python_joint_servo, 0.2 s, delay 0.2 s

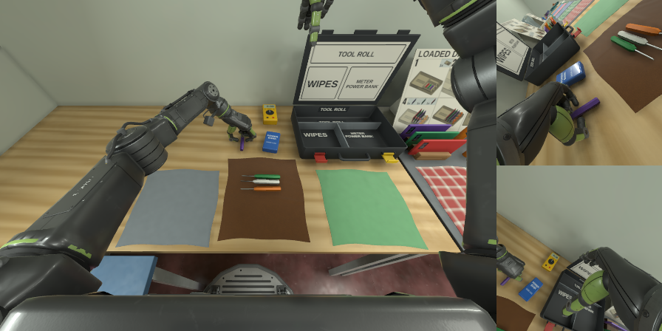R joints 109 23 -68 68 -111 97 -140, 599 -139 371, 0 0 -100, 100 0 0, 96, tips 15 -12 123, 21 106 124, 4 106 125, -13 107 122, -28 104 102. L joints 75 6 -72 31 106 -73 -75, 607 25 2, 0 -3 -100, 3 100 -3, 14, tips 17 -27 107, 17 -67 108, 7 -43 74, -10 -40 66, -21 -39 60. Torso joints 342. Base. Head 0 52. Camera 99 0 503, 61 0 -79, 0 -100 0
right.servo_j([1.908, 0.406, -1.194, 1.183, -1.930, 1.687, -2.439])
right.gripper.move(0.096)
right.move_thumb(0.015, -0.012, 0.123)
right.move_index(0.021, 0.106, 0.124)
right.move_middle(0.004, 0.106, 0.125)
right.move_ring(-0.013, 0.107, 0.122)
right.move_little(-0.028, 0.104, 0.102)
left.servo_j([1.315, 0.109, -1.257, 0.545, 1.851, -1.279, -1.315])
left.gripper.move(0.014)
left.move_thumb(0.017, -0.027, 0.107)
left.move_index(0.017, -0.067, 0.108)
left.move_middle(0.007, -0.043, 0.074)
left.move_ring(-0.010, -0.040, 0.066)
left.move_little(-0.021, -0.039, 0.060)
torso.move(0.342)
base.move(0.000, 0.000, 0.000)
head.move(0.002, 0.909)

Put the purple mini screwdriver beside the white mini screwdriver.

right.servo_j([1.908, 0.404, -1.195, 1.180, -1.931, 1.686, -2.441])
left.servo_j([1.307, 0.087, -1.253, 0.500, 1.848, -1.276, -1.346])
left.move_index(0.017, -0.068, 0.108)
left.move_little(-0.021, -0.039, 0.059)
